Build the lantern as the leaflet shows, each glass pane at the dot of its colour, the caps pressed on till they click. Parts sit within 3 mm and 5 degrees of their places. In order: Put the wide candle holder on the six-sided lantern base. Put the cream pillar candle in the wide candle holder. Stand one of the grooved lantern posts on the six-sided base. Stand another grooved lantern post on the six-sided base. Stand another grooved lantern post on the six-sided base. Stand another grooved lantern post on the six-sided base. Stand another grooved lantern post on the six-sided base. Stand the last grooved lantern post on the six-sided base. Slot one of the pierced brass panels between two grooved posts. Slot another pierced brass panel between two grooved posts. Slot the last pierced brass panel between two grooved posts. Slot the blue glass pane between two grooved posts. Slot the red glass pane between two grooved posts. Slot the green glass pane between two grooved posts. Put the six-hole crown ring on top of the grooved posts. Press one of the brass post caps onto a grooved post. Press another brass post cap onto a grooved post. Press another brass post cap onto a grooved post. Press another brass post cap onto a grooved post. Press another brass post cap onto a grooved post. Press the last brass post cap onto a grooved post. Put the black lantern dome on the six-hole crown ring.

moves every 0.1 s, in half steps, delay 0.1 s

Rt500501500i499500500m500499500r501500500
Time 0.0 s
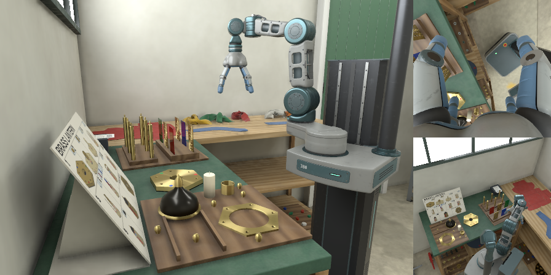C515 R532528586500600500568500426161t500407658i593500658m500593658r407500658e591472550

R500498500t500512500i488500500m500488500r512500500e496500492
Re489498477
R501498498t500511499i489500499m500489499r511500499
Rt500511499i490500499m500490499r510500499
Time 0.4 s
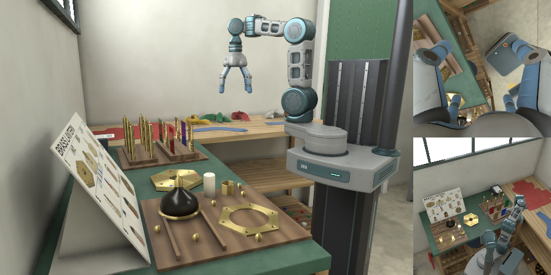C515 R532528586499600500568500426146t500418658i583500658m500583658r417500658e590472548

R502496501t500512500i489500500m500489500r511500500
Rt500512500i488500500m500488500r512500500
Rt500513500i488500500m500488500r512500500
Rt500512500i488500500m500488500r512500500
